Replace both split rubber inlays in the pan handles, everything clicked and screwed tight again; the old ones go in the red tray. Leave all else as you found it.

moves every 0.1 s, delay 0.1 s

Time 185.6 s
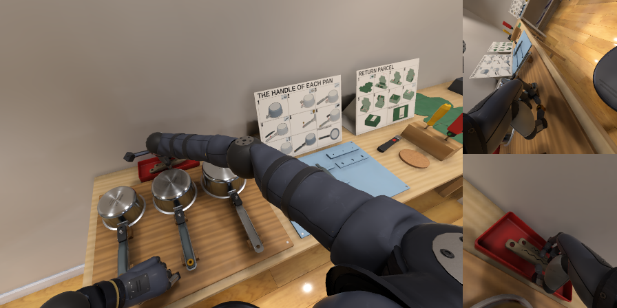C546 R438653380512599500463504593007t518531607i518561608m507545563r490542556l478541551e511581322 L457648276494595531408507462005t517468607i518441608m507455563r490457556l478458551e385607195 E477546

R500479500t500497500i500505500m500499505r500498503l501498502
R500488500i500503499m500498507r500499506l501498505
Rm500499507l500499504
R500500500t500500499m500500506r500500503l500500503
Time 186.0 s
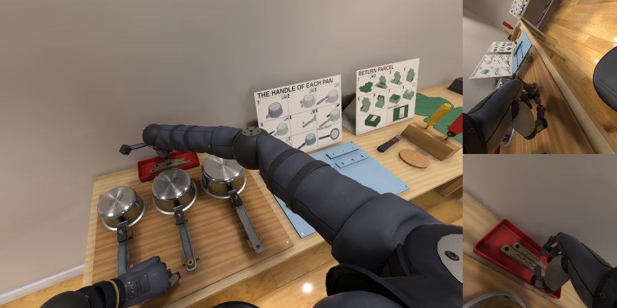C546 R438645381511599501463504593013t518527607i518566608m507544567r490540559l479539553e514577325 L457647276494595531408507462005t517468607i518441608m507455563r490457556l478458551e385607196 E477546

Rr500500502l500501503
R500498499t499498500i499502500m500500503r500500502
R501488499r500500502l500500502
R505477500500498500500r500500502
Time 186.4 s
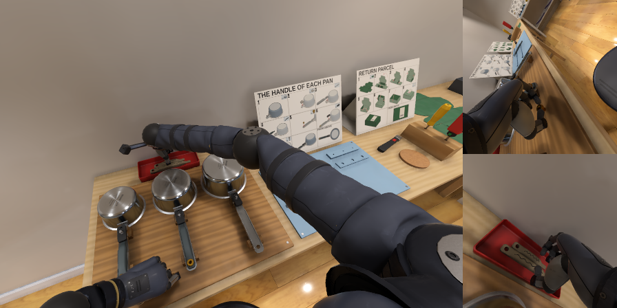C546 R438644380512599500463504593014t518526606i517567608m507544573r490540563l478540557e514577325 L457648276494595531408507462005t517468607i518441608m507455563r490457556l478458551e385607195 E477546

R522475499500493501500r500500502l500500501e537484521
R539478496500489501500l501500501
R551482494500487500500r500500501 Lt501495497
R552483493500485500500
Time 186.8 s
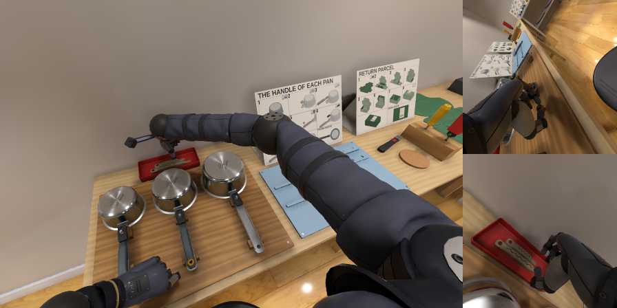C546 R447635380511599502455503589016t517525607i517569608m507543574r490540565l478540559e529571333 L457648276494595531408507462005t517468607i518441608m507455563r490457556l478458551e385607196 E477546

R552487493499485501500
R552491493499485501500e563490502
R553495493499485500500
R554497493499484500500
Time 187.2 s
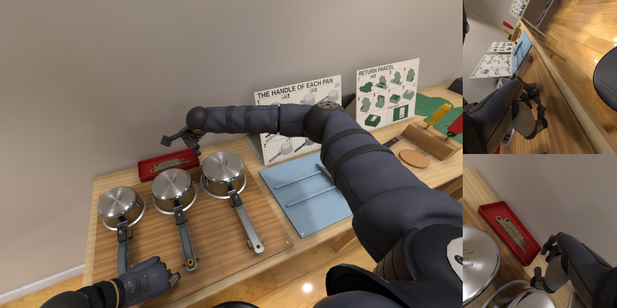C546 R468629377509599505437502578016t517525607i517569608m507543574r490540566l479540559e557567336 L457648276494595531408507462005t517468607i518441608m507455563r490457556l478458551e385607195 E477546

R554499493499484501500
R554500494499484501500
R554500494499485500500
R553500493500485500500e548492477
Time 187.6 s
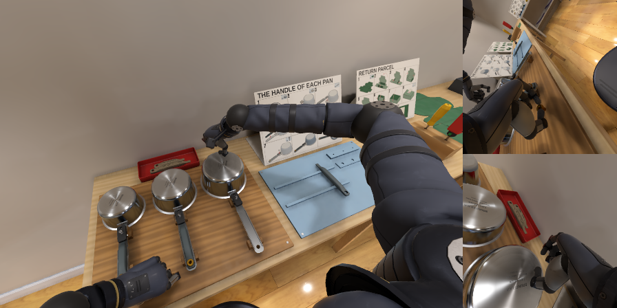C546 R491628374507600507421501561016t517525607i517569608m507543574r490540566l479540559e582565331 L457648276494595531408507462005t517468607i518441608m507455563r490457556l478458551e385607195 E477546

R553500493500484501500e543491476
R554500494499484501500
R554502494499485501500
R553504494499485500500
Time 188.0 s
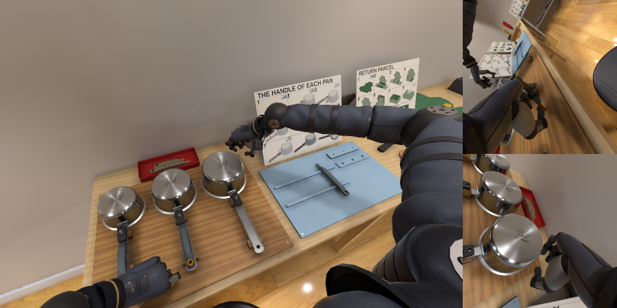C546 R513628371504600508409501541016t517525607i517569608m507543574r490540566l479540559e601562320 L457647276494595531408507462005t517468607i518441608m507455563r490457556l478458551e385607195 E477546

R553507494499485500500
R552508494499485500500
R552510494500484501500
R552511494500484501500
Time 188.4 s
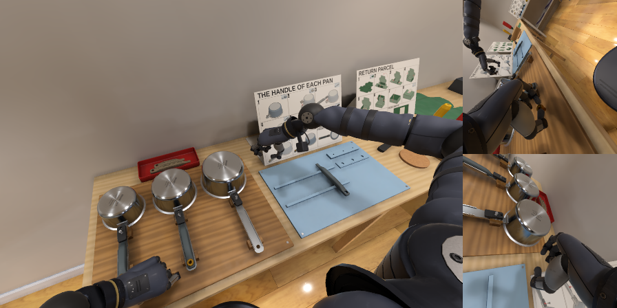C546 R536631369502600508402500521016t517525607i517569608m507543574r490540566l479540559e613562309 L457647276494595531408507462005t517468607i518441608m507455563r490457556l478458551e385607195 E477546

R552512494499485500500
R551512494499485500500
R551513494499485500500
R551513494500485500500
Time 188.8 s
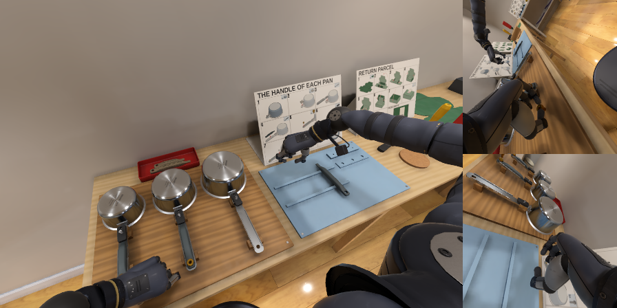C546 R558635366499600507400499498016t517525607i517569608m507543574r490540566l479540559e619562302 L457647276494595531408507462005t517468607i518441608m507455563r490457556l478458551e385607195 E477546

R552512494500484500500
R552512494499484500500
R549512495499485500500
R545511495499487500500e496502505
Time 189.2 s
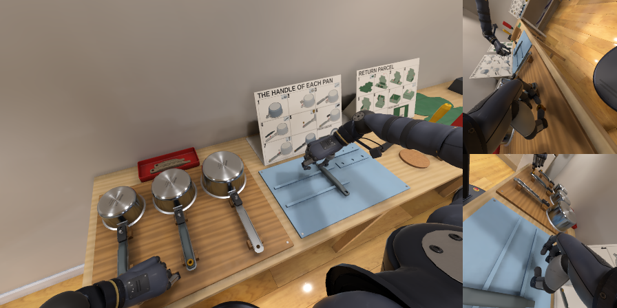C546 R580641363496600507403498476016t517525607i517569608m507543574r490540566l479540559e620562300 L457647276494595531408507462005t517468607i518441608m507455563r490457556l478458551e385607196 E477546

R535508496500490500500
R524505498500493500500
R512504498500496499500
R504501500500498499500
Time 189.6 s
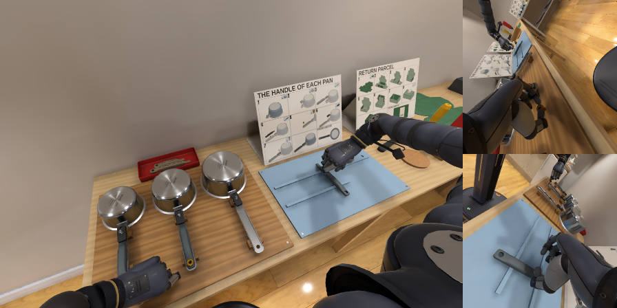C546 R595644361494600506408497462016t517525607i517569608m507543574r490540566l479540559e619564302 L457647276494595531408507462005t517468607i518441608m507455563r490457556l478458551e385607195 E477546

hold
hold
hold
R504507499
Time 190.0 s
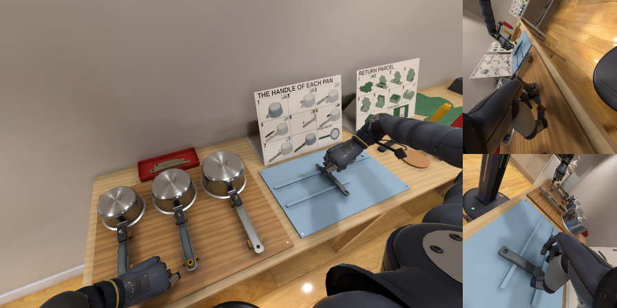C546 R596645361495600505408498460016t517525607i517569608m507543574r490540566l479540559e618564302 L457647276494595531408507462005t517468607i518441608m507455563r490457556l478458551e385607195 E477546

R507514498499500500500
R508517498
R505515499
R503513499
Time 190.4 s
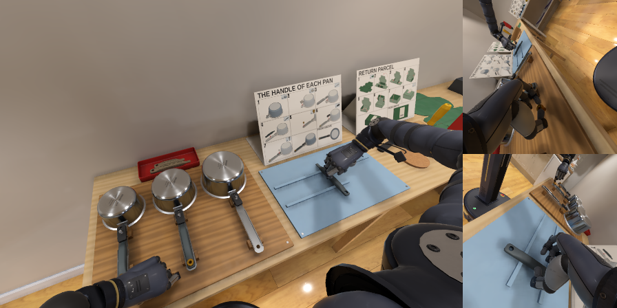C546 R599649361495600505408497460016t517525607i517569608m507543574r490540566l479540559e617566304 L457647276494595531408507462005t517468607i518441608m507455563r490457556l478458551e385607195 E477546

R501511499
R500507499
R500502500
hold
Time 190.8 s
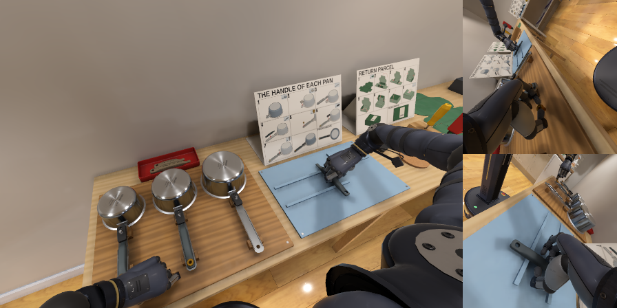C546 R599654360495600504408497460016t517525607i517569608m507543574r490540566l479540559e616568305 L457647276494595531408507462005t517468607i518441608m507455563r490457556l478458551e385607195 E477546

hold
R500500500t501505500i501496500
R500501500i501495500
Ri501495500
Ri500495500
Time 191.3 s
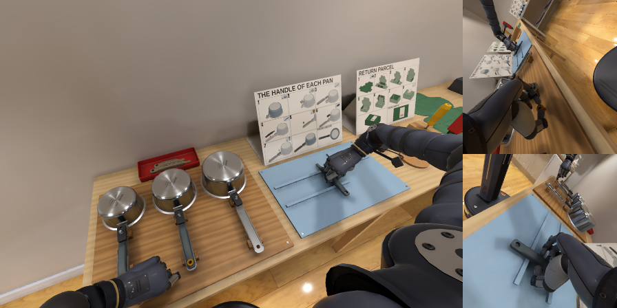C546 R599654360495600505408497460011t517528607i518566608m507543574r490540566l479540559e616568305 L457647276494595531408507462005t517468607i518441608m507455563r490457556l478458551e385607195 E477546

Rt500501499i500495500
Rt500502499i501495500
Rt500499499i500499499
Rt500502499i501497498m500500499r500500499
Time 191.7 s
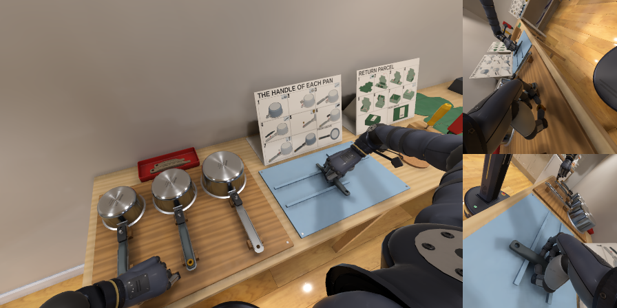C546 R599654361495600505408497460008t518530607i518561608m507543574r490540566l479540559e616568305 L457647276494595531408507462005t517468607i518441608m507455563r490457556l478458551e385607196 E477546

Rt500506497i501494496m500500497r500500497l500500497
Rt500508497i501493496
Rm500500497r500500497
Rt501508496i502491496m500500497r500500497l501501498
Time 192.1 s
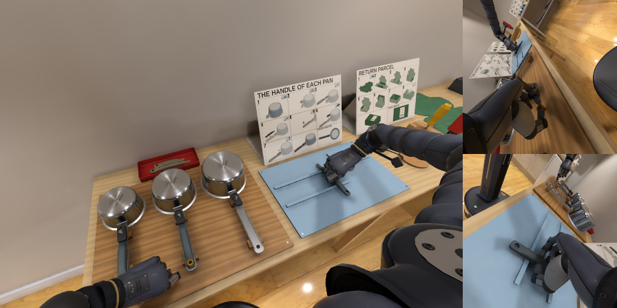C546 R600654360495600505408497460006t518531606i518561608m507543572r490540563l479540557e616568305 L457647276494595531408507462005t517468607i518441608m507455563r490457556l478458551e385607195 E477546

Rm500500497l501501498
R500498500m500500497r500500497l501501498
R500496500i501491496m500500497r500501497l500500498
R500495500
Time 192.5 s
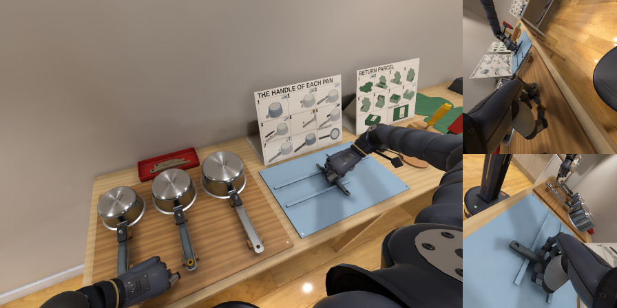C546 R599654360495600505408497460005t519532606i519560608m507543568r490540560l479541555e616568305 L457647276494595531408507462005t517468607i518441608m507455563r490457556l478458551e385607195 E477546

R500496500m500500497r500501497l500500498
R500496500
R500496500
Rt499507497m500501498r500501499l500501499
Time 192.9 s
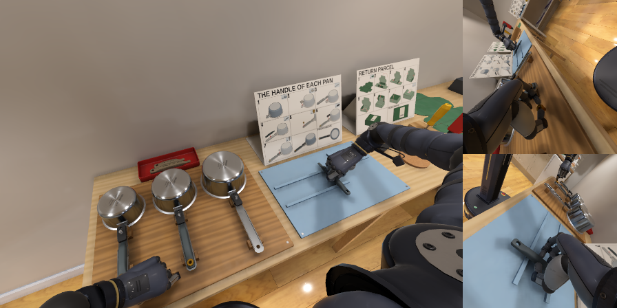C546 R600652360495600505408497460004t519532606i518559608m507544565r490541557l479541552e616567304 L457647276494595531408507462005t517468607i518441608m507455563r490457556l478458551e385607195 E477546

hold
hold
R498488499m500501499r499502499
R494478496
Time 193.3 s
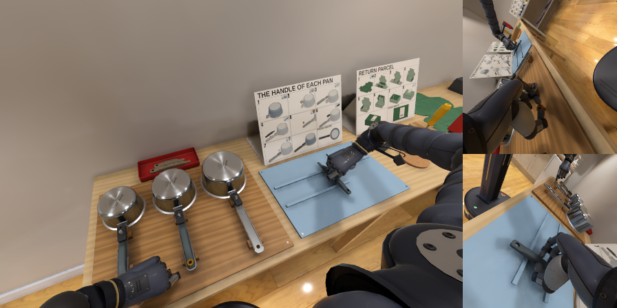C546 R600652361495600505408497460005t518532607i518559608m507545563r490542556l478542551e616567304 L457647276494595531408507462005t517468607i518441608m507455563r490457556l478458551e385607195 E477546

R482478487499500500500
R468485478498500499500
R460491473498500499500
R458494472498501499500
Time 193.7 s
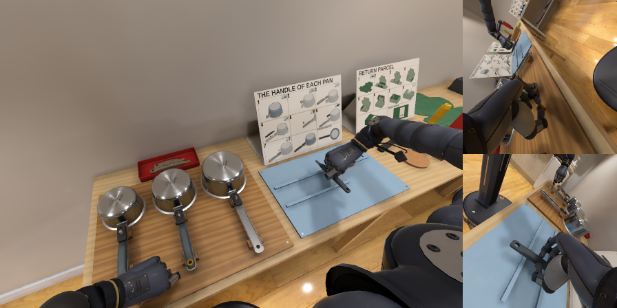C546 R592644356496600503408498460005t518532607i518559608m507545562r490543556l478542551e621562298 L457647276494595531408507462005t517468607i518441608m507455563r490457556l478458551e385607196 E477546

R458496471498501500500
R457496471498501500500
R458495471497500500500
R458495472497500500500
